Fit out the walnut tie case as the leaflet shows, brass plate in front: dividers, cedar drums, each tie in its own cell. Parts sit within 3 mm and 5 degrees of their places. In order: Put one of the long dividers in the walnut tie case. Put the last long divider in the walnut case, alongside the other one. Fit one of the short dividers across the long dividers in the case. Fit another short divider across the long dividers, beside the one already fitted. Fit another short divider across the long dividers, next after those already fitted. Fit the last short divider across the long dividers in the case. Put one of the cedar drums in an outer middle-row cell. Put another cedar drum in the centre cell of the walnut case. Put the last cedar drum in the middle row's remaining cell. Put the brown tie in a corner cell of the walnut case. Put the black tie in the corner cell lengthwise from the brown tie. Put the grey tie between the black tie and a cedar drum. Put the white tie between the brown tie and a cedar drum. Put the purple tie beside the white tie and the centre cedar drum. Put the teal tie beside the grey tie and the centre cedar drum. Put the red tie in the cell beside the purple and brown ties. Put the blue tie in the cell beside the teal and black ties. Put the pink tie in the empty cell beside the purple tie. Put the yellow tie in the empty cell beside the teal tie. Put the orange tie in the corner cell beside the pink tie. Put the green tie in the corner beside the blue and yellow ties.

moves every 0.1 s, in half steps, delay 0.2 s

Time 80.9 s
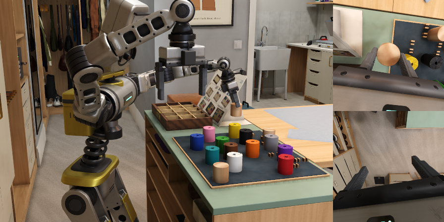C514 R512555508500600500591500542110e448534513 L584615738532595503509500400054e496577745

L415502575
L420500579
L424500583
L429500587
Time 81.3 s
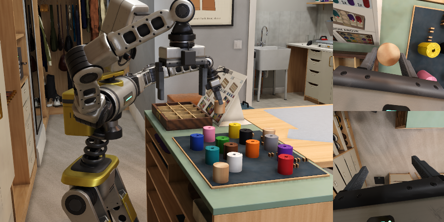C514 R512555508500600500591500542110e448534513 L566615754532595502509500400054e478580752

L435500592
Re500500500 L442500596e465512504
L448500598e480512501
L451502601501498501500
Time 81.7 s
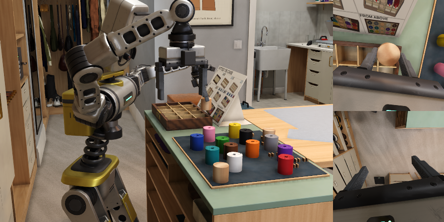C514 R512555508500600500591500542110e448534513 L552615773532595502509499400054e467581754

L451504601
L455508594
L468518570
L481526542
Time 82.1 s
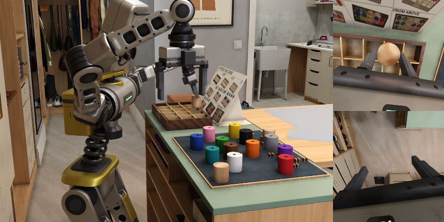C514 R512555508500600500591500542110e448534512 L542616794531595502509499400054e466582754

L491520519501500501500
L498508506
hold
hold
